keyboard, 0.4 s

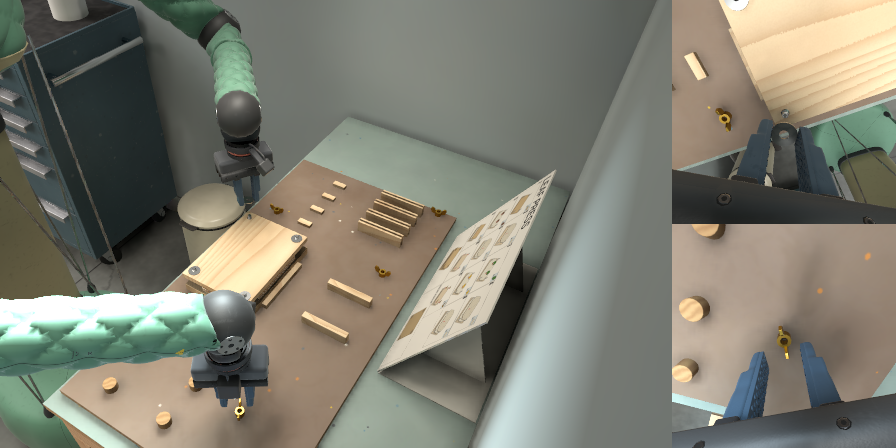R -137 820 443, 0 100 0, 100 0 5, 31. L -166 763 883, 0 100 0, -90 0 -43, 23. Base. Camera 888, 2 69 73, 100 -3 0

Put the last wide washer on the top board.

R> d1 f36 q1 L> a1 f36 x6
